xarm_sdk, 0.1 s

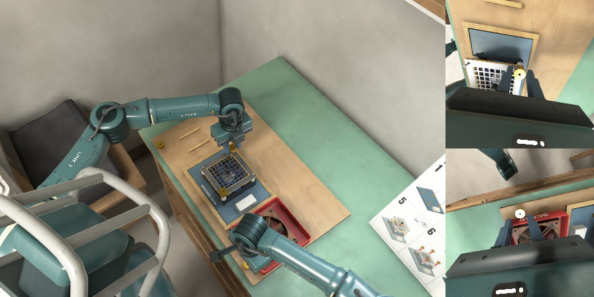R 303 -159 874, 0 0 -100, 42 91 0, 31. L 566 40 910, 1 0 -100, 87 -49 1, 29. Base. Camera 39 -272 1854, 45 30 -84, 51 -86 -3
right.set_servo_cartesian([302.8, -159.3, 874.3, -179.8, -0.1, 155.2])
right.set_gripper_position(241)
left.set_servo_cartesian([565.7, 40.0, 910.1, 179.5, -0.2, 60.8])
left.set_gripper_position(221)
base.move(0.0, 0.0, 0.0)

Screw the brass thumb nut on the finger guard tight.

right.set_servo_cartesian([302.8, -159.4, 874.3, -179.9, 0.0, 155.1])
left.set_servo_cartesian([565.7, 40.0, 910.1, 179.6, 0.3, 90.8])
base.move(-0.2, 0.0, 0.0)
